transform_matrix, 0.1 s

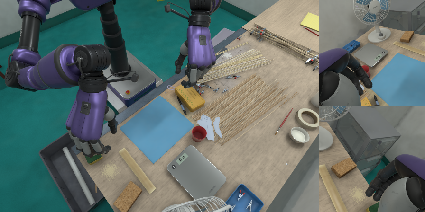R 866 -551 157, 4 8 -100, 48 -87 -5, 52, tips 27 39 218, 37 116 220, 7 119 219, -22 119 213, -48 120 191. L 856 -124 194, -17 -25 -96, -90 43 5, 29, tips 28 -43 201, 29 -119 198, 11 -76 130, -17 -70 115, -37 -69 104. Camera 1226 -600 866, -40 37 -84, 67 74 0
right matrix: 0.874 0.484 0.036 0.866 0.480 -0.874 0.079 -0.551 0.070 -0.052 -0.996 0.157; gripper: 0.052; thumb: 0.027 0.039 0.218; index: 0.037 0.116 0.220; middle: 0.007 0.119 0.219; ring: -0.022 0.119 0.213; little: -0.048 0.120 0.191
left matrix: -0.395 -0.904 -0.165 0.856 -0.871 0.426 -0.245 -0.124 0.292 0.047 -0.955 0.194; gripper: 0.029; thumb: 0.028 -0.043 0.201; index: 0.029 -0.119 0.198; middle: 0.011 -0.076 0.130; ring: -0.017 -0.070 0.115; little: -0.037 -0.069 0.104

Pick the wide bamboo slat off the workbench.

right matrix: 0.935 0.350 0.058 0.887 0.347 -0.936 0.060 -0.545 0.075 -0.035 -0.997 0.140; gripper: 0.038; thumb: 0.027 0.050 0.218; index: 0.037 0.110 0.220; middle: 0.007 0.114 0.219; ring: -0.022 0.114 0.213; little: -0.048 0.115 0.191
left matrix: -0.437 -0.885 -0.164 0.864 -0.834 0.466 -0.296 -0.157 0.338 0.007 -0.941 0.184; gripper: 0.026; thumb: 0.029 -0.046 0.196
